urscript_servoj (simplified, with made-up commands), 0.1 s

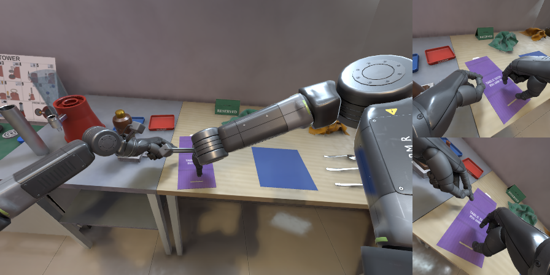R joints -57 147 53 116 58 -66 106, 517 -150 821, -1 -1 -100, 97 -23 -1, 24, tips 15 20 125, 15 73 126, 6 44 74, -10 40 66, -21 39 59. L joints 80 23 -74 80 89 -49 35, 560 -60 830, -36 -53 -77, -88 47 9, 0, tips 33 -78 95, 28 -107 124, 5 -40 64, -10 -37 59, -22 -37 54. Torso joints 187. Base. Camera 158 -29 1279, 71 -28 -65, -32 -94 5
right: servoj([-0.9985, 2.5605, 0.9252, 2.0266, 1.0149, -1.1514, 1.8514])
right: rq_move(192)
right: set_thumb([0.015, 0.020, 0.125])
right: set_index([0.015, 0.073, 0.126])
right: set_middle([0.006, 0.044, 0.074])
right: set_ring([-0.010, 0.040, 0.066])
right: set_little([-0.021, 0.039, 0.059])
left: servoj([1.3972, 0.4078, -1.2985, 1.4020, 1.5483, -0.8557, 0.6127])
left: rq_move(255)
left: set_thumb([0.033, -0.078, 0.095])
left: set_index([0.028, -0.107, 0.124])
left: set_middle([0.005, -0.040, 0.064])
left: set_ring([-0.010, -0.037, 0.059])
left: set_little([-0.022, -0.037, 0.054])
set_torso([0.187])
set_base([0.000, 0.000, 0.0000])

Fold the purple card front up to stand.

right: servoj([-1.0544, 2.5588, 0.9613, 2.0148, 0.9773, -1.1758, 1.8547])
right: rq_move(193)
right: set_ring([-0.010, 0.040, 0.067])
right: set_little([-0.021, 0.039, 0.060])
left: servoj([1.3807, 0.4023, -1.2977, 1.3883, 1.5557, -0.8440, 0.5909])
left: set_index([0.029, -0.111, 0.121])
left: set_ring([-0.010, -0.038, 0.059])
left: set_little([-0.022, -0.037, 0.055])
set_torso([0.189])
set_base([0.000, 0.000, -0.0002])
